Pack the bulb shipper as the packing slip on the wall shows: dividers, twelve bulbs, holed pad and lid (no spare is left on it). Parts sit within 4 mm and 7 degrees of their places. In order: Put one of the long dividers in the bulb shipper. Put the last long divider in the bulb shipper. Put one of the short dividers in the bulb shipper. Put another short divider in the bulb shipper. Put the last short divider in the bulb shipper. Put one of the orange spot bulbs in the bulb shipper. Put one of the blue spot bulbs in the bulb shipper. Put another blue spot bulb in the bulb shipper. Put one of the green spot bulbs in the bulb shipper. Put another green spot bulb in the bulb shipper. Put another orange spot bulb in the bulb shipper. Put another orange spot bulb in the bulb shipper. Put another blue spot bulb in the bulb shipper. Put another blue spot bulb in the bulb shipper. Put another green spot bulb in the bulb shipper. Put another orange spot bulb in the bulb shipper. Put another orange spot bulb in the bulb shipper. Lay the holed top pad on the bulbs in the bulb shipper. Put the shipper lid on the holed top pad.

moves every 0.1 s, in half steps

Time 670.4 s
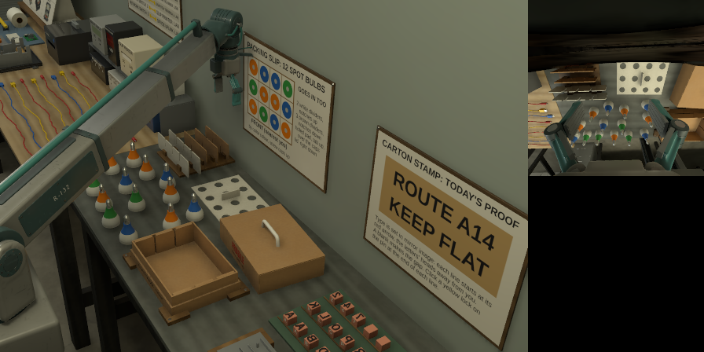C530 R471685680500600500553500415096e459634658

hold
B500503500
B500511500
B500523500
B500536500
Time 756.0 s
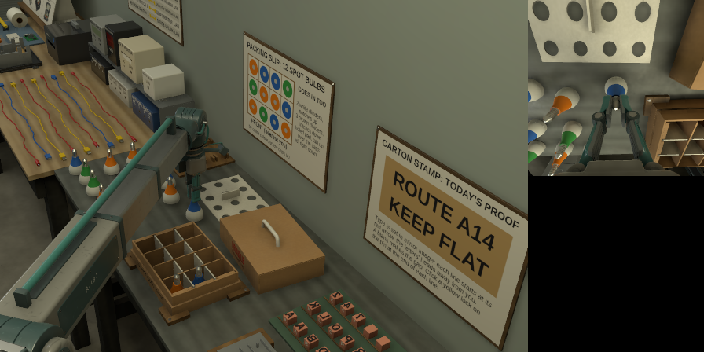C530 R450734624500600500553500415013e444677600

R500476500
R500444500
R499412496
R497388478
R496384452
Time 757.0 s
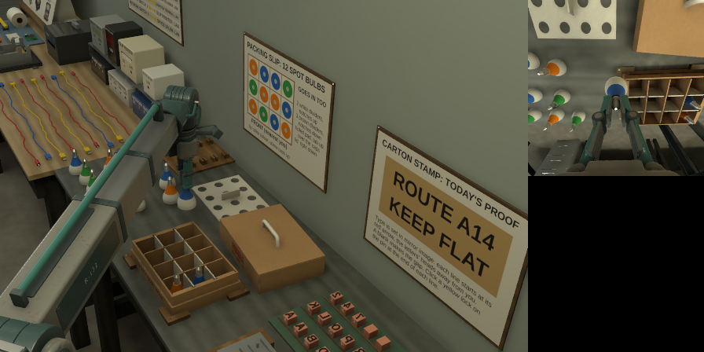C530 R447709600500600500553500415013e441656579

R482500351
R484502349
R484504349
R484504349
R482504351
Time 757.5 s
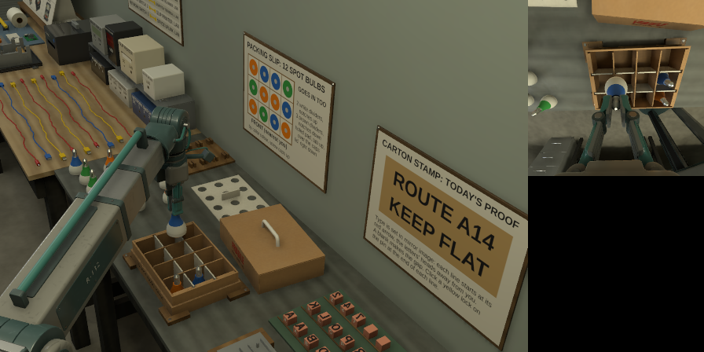C530 R444710570500600500553500415013e437657549

R483504359500500500500
R485502373
R489502401
R492502428
R495502460
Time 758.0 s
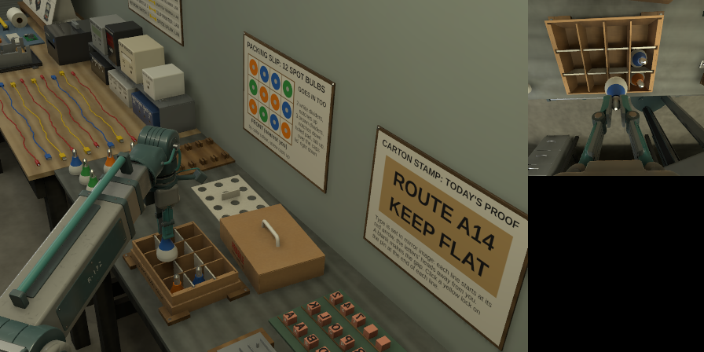C530 R441710549500600501553500415013e434658526

hold
R499500494
hold
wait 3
R500512500
R500528500
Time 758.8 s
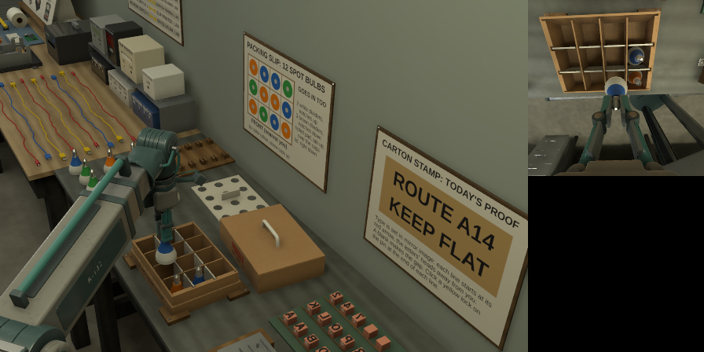C530 R441711547500600500553500415013e433658524

R500556500
R500582500
R500596500
R500600500
R500582500
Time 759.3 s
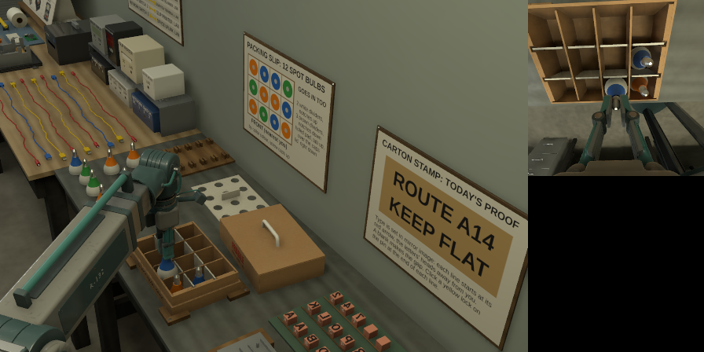C530 R441725548500600500553500415013e433670524

R500560500
R500534500
R500516500500500500515
hold
hold
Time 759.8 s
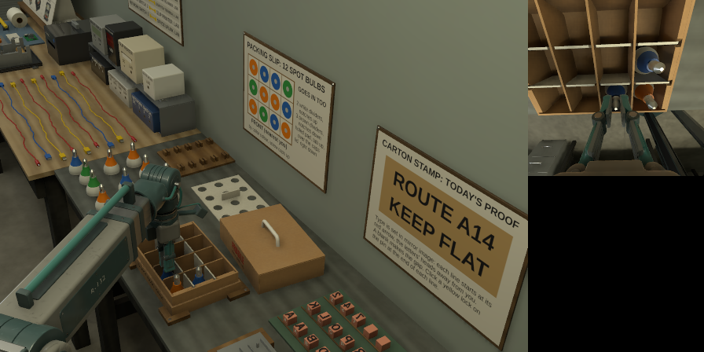C530 R441733548500600500553500415015e433677524

hold
hold
hold
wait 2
R500488500
R500472500
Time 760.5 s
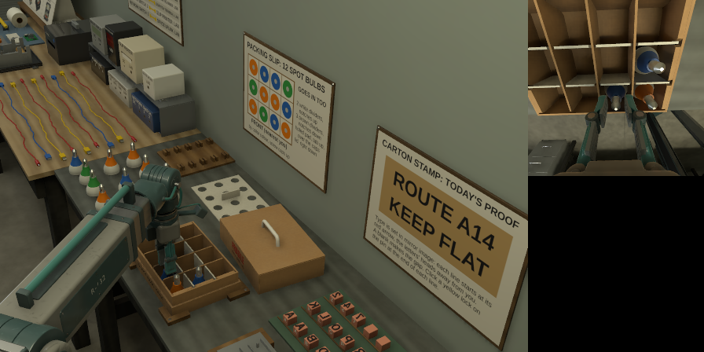C530 R441732548500600500553500415028e433677524

R495444507
R488424518
R466426547
R446442576
R427466601
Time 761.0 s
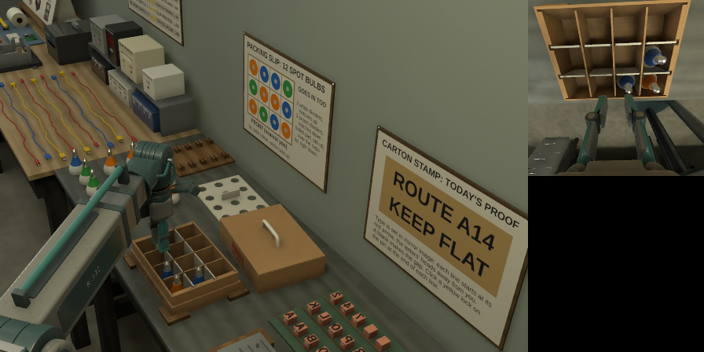C530 R436720555500600500553500415028e430667529

R416484614500500500508
R413498617
R411504619
R411504619
R411504619
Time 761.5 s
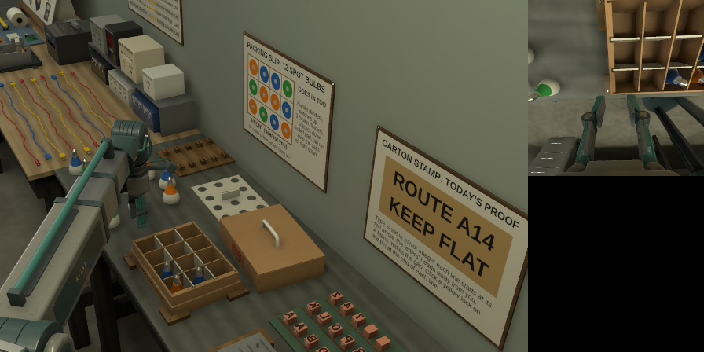C530 R419719578501600500553499415036e417665551

R411504619
R411504619
R411504621
R413504619
R418504612
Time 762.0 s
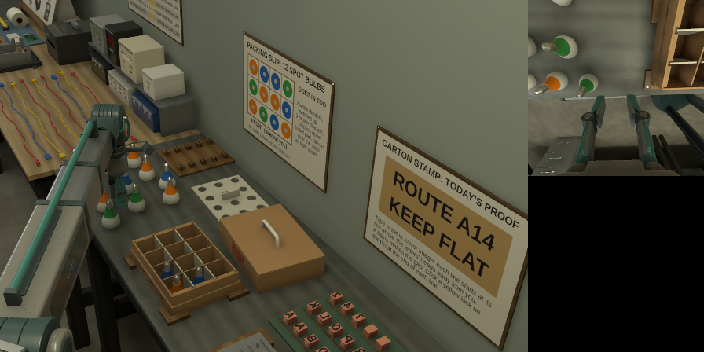C530 R402720601501600500553500415036e403665574

R427504601
R442502578
R459502556
R476500531
hold
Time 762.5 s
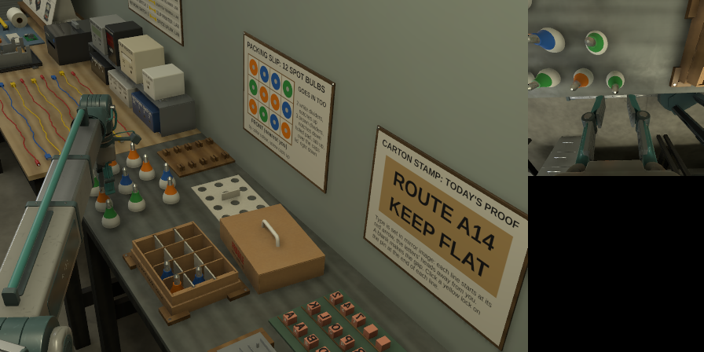C530 R393721614500600500553500415036e393666589

R497500504
hold
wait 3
R500512500
R502526500
R502550500
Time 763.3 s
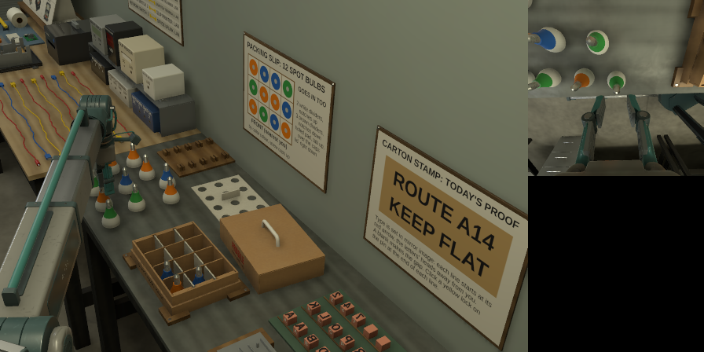C530 R392722614500600500553500415036e393667589

R502566500
R500566500
R500554498500500500464
R500534500
hold
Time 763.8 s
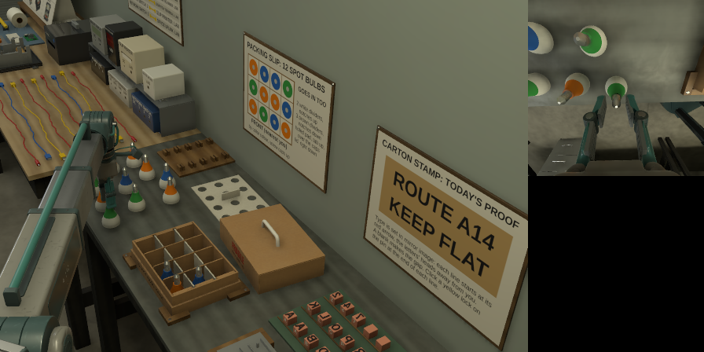C530 R392733614500600500553500415028e393676589

R500508500
R500504500
hold
hold
R500492500
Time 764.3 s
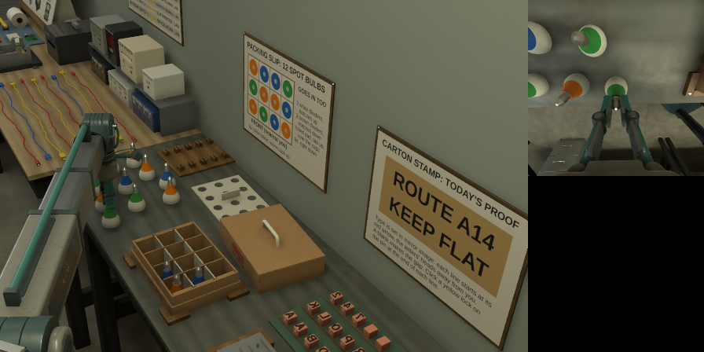C530 R392734614500600500553500415013e393677589

R500474500
R500442500
R504410497
R518388485
R538382469
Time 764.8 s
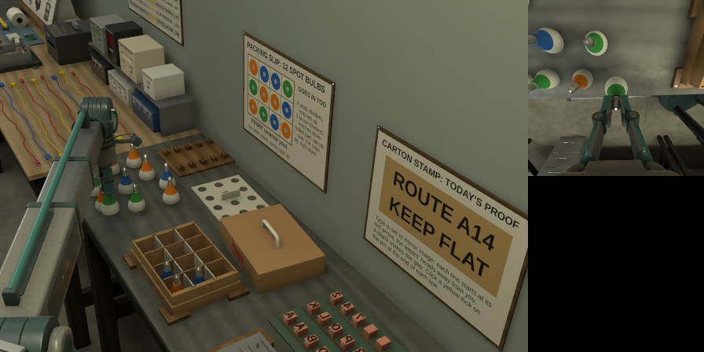C530 R394720613500600500553500415013e394667589

R568404447
R591432425
R607464413
R617486408
R619496405
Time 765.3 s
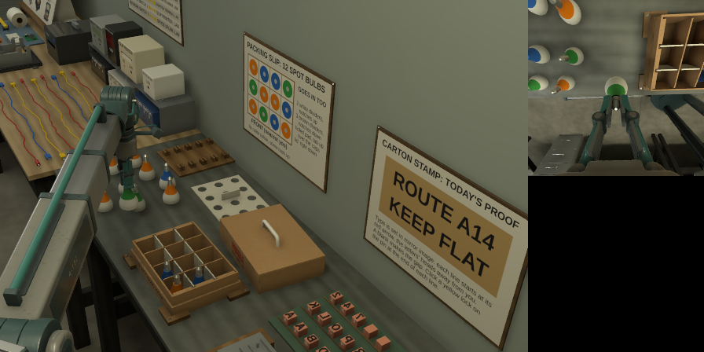C530 R412709599500600500553501415013e408656576

R618502404
R618502404
R618502404
R620502403
R621504405
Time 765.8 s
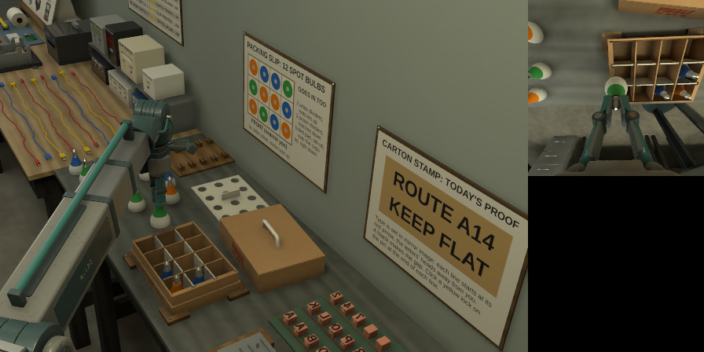C530 R435710580500600500553501415013e428657557

R620504403
R619502405
R618502404
R619502405
R613502410
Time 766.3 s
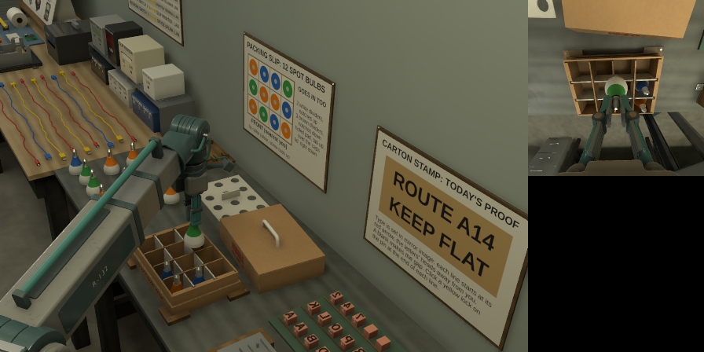C530 R459710561500600501553501415013e447657540

R602502418
R580502435
R556500454
R533500473
hold
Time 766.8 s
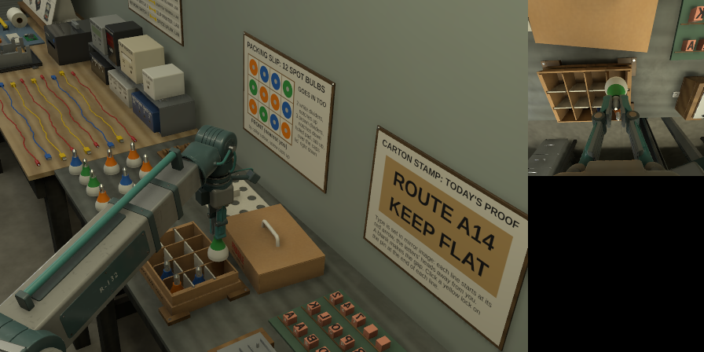C530 R472710551500600500553500415013e459658529

hold
hold
hold
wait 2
R500512500
R500528500
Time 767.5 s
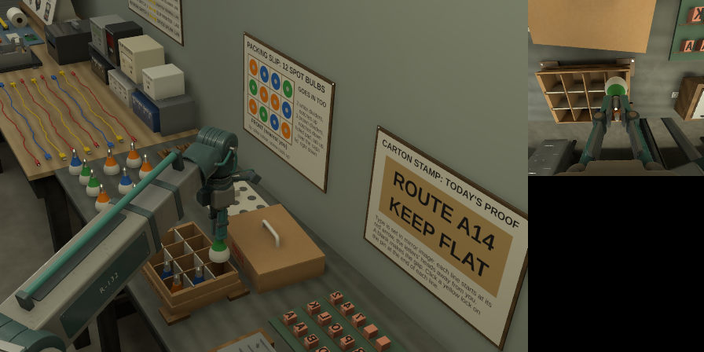C530 R472711550500600500553500415013e460658529

R502558500
R502582502
R502598502
R500600502
R500582500
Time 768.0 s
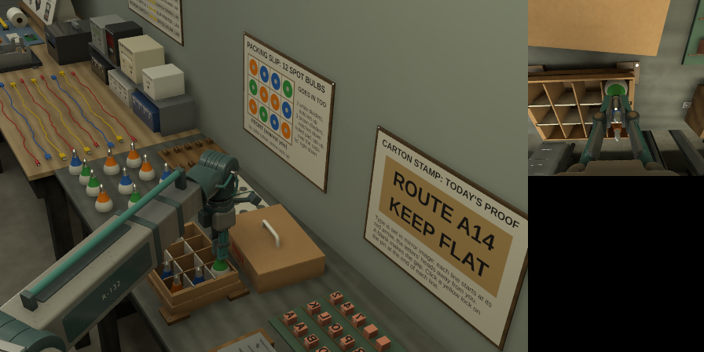C530 R473727551500600500553500415013e460670529

R498560498
hold
R500516500500500500516
hold
hold
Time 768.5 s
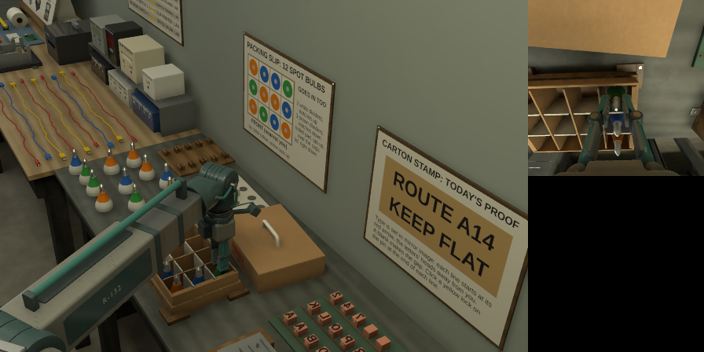C530 R473733550500600500553500415027e460677529

R500500500
hold
hold
R500488500
R498472500
R495444507
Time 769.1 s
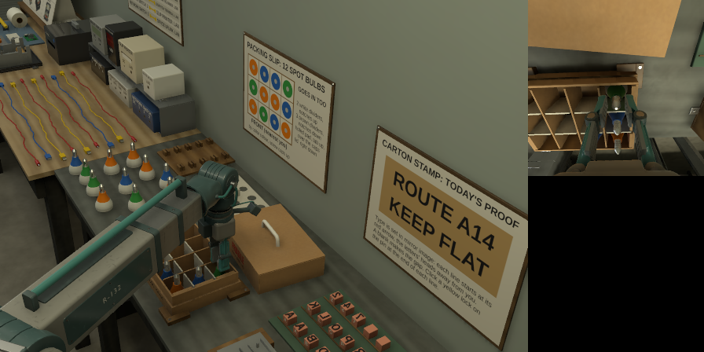C530 R473732550500600500553500415029e460675529

R486424518
R466426547
R441442574
R422466599
R412484613500500500507
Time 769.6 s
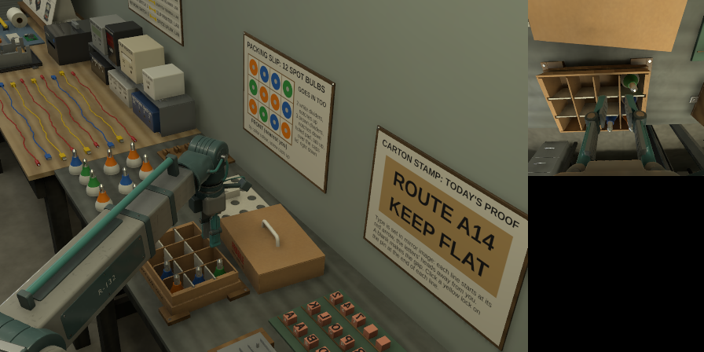C530 R465720560500600500553500415029e454665538

R409496617
R409500617
R407504617
R409504617
R407504617
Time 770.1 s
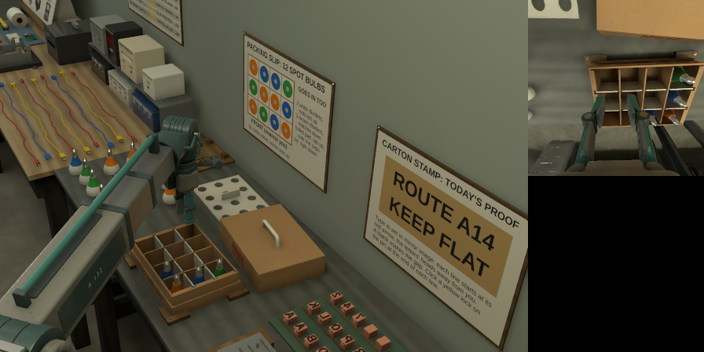C530 R448719583501600500553499415036e440665559

R409504617
R407504617
R409504617
R407502617
R407502617
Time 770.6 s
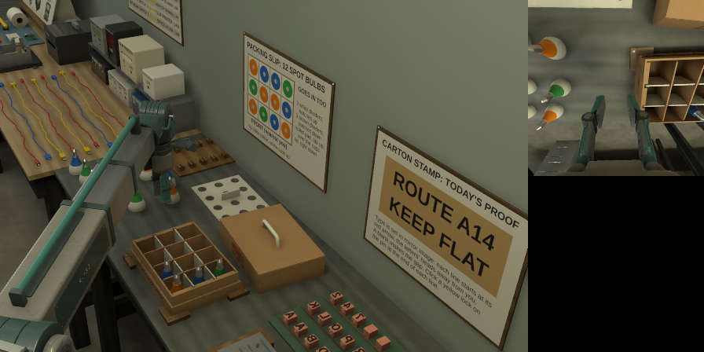C530 R430720606501600500553499415036e425665581

R407502617
R409504617
R414504610
R422502599
R440502577
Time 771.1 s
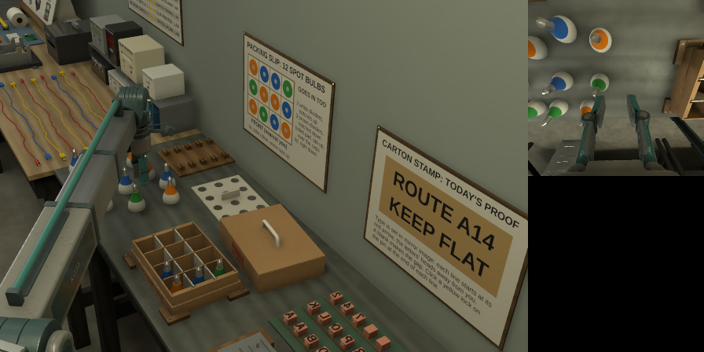C530 R412721628501600500553499415036e411666603

R457500554
R476500531
hold
hold
hold
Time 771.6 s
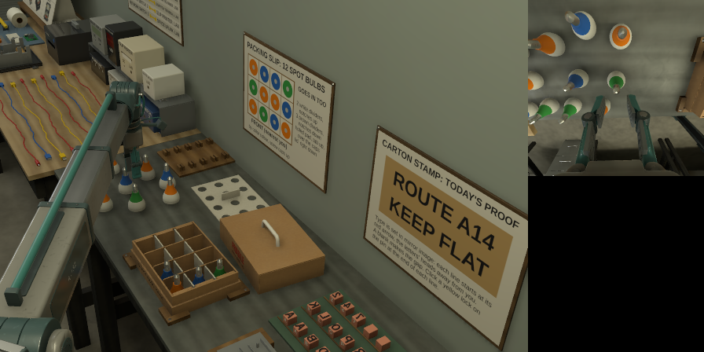C530 R407721635500600500553500415036e406666610

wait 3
R500512500
R500528498
R500550498
R500566498
R500566500
